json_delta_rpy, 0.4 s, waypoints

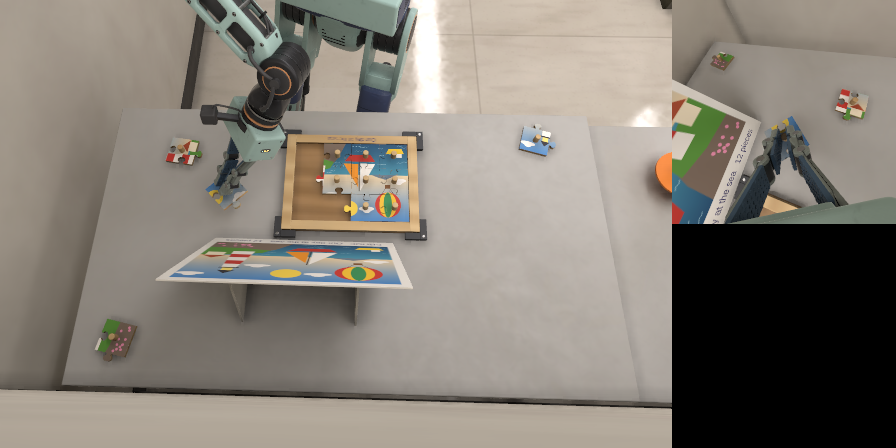R 503 -22 92, 42 -35 -83, -64 -77 0, 10. Base. Camera 775 331 895, -32 -15 -94, -39 92 -1

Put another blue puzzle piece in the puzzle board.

{"arm": {"position": {"x": -11.6, "y": 42.1, "z": 0.2}, "rotation": {"roll": -0.2, "pitch": 0.1, "yaw": 28.6}, "grip": 0.00}, "base": {"forward": 0.0, "left": 0.2, "turn_left": 0.0}}
